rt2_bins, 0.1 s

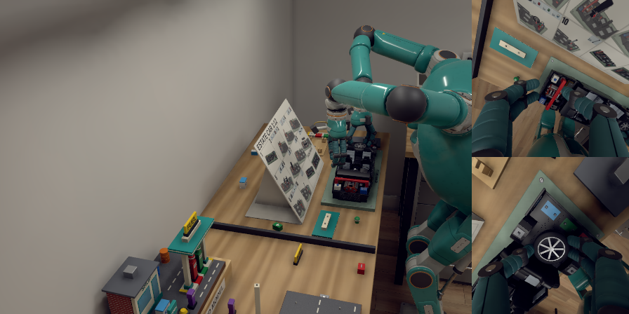R 340 -58 868, -1 0 -100, -73 -69 0, 49, tips 0 -33 145, 12 33 146, -12 34 147. L 390 283 971, 0 0 -100, 42 -91 0, 34, tips 0 26 145, 12 -25 146, -12 -25 147. Base. Camera 219 1649 1688, 31 -83 -46, -94 -32 -6

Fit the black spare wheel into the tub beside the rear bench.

0 128 128 125 128 128 128 186 128 129 127 128 127 127 128 127 127 128 128 128 128 128 128 185 128 128 128 128 128 128 128 128 128 128 128 128
